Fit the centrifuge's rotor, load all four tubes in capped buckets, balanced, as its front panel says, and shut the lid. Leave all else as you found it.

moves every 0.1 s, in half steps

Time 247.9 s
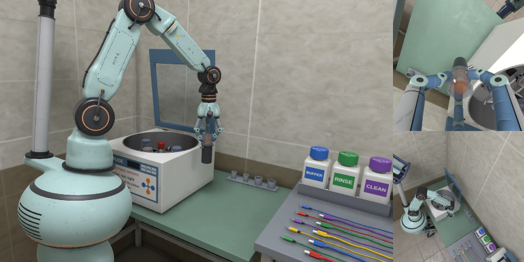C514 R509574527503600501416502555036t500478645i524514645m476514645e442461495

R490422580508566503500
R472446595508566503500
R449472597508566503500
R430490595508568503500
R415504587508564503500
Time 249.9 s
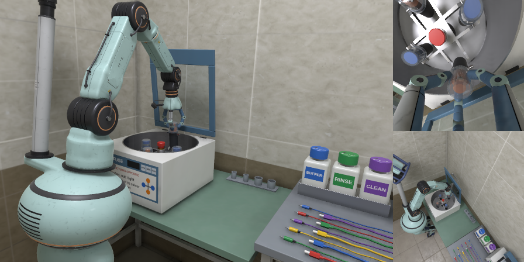C514 R469580582505600508511492599036t500477645i524514645m476514645e435466513

hold
hold
hold
R497504499502500495500
R495512498505500491500
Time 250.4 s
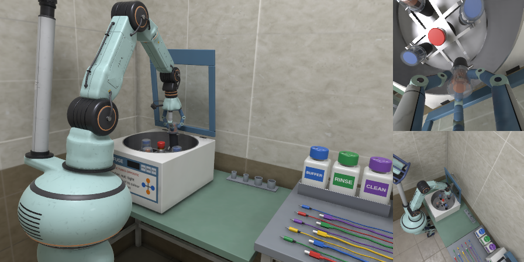C514 R468581582508599509510491599036t500477646i525513645m477514645e434465513

R495532498
R497552499500500500500
R502564504495500503500
R502568504494500505500t500525487i467482480m531481480
R502560504494500505500
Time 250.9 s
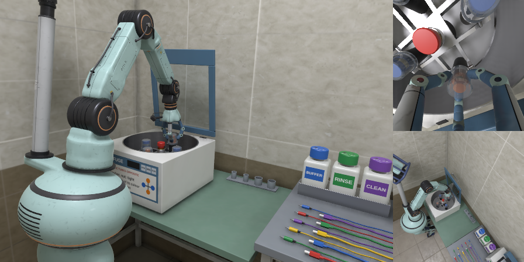C514 R468596582506600506511493599036t500477646i524513645m477514645e438471521

R502542504494500505500
R501524502493500503500
R501512502495500503500
R501504502
hold
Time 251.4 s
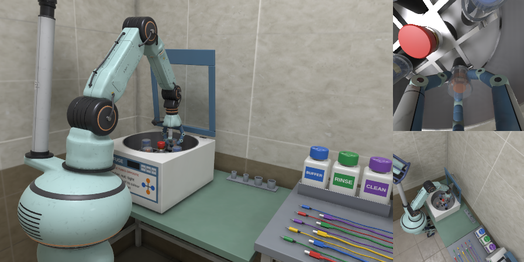C514 R468601582504600501511498599036t500477646i524513645m476513645e440476526

hold
R500502500t500513494i482490492m517490492
R500502500500498500500t500499500i499500500m501500500
Rt500498500i502501500m498501500
R500496500500502500500t500496500i503502500m497502500
R500478500t500490500i506503500m494504500
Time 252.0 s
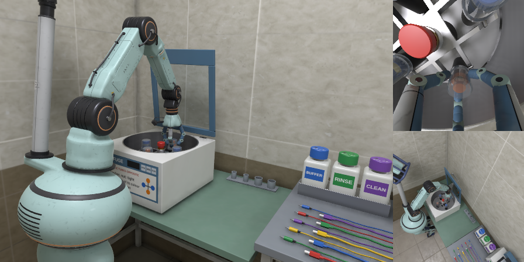C514 R468601582504600501511498599042t500474646i526515646m474514645e440476526

R499458498t500489501i507504501m493505501
R496438497t500493501i504502501m496503501
R494426496i501501500m500501501
R492422493500498500500i499500500
R490422489500496500500
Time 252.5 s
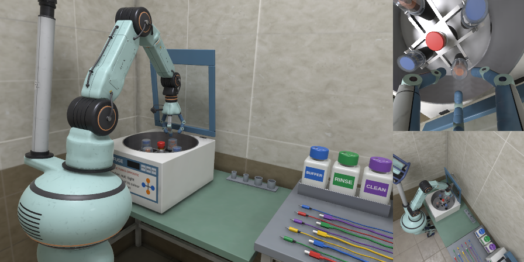C514 R467584581504600502511498599055t500465647i531518646m469518646e436468517

R487412486502492499500
R485400483503488496500
R483388479503484496500
R483380479504480494500
R483376479505478493500m499500500
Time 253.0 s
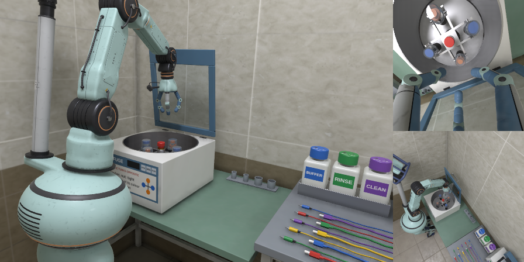C514 R463556577507600506498494600055t500465647i531518646m470518646e427458500

R483380479504476494500
R485378483504474494500
R489376485505474493500
R491376486505476493500
R493376490505476493500
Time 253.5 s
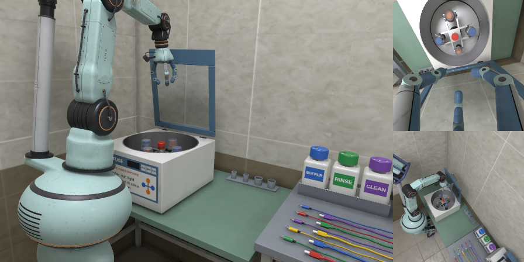C514 R460521572511598514474490596055t500465647i531518646m469518646e419454483

R498378496505476493500
R504378505504478494500
R515380517505482496500
R528392531503486496500
R543414553501490497500
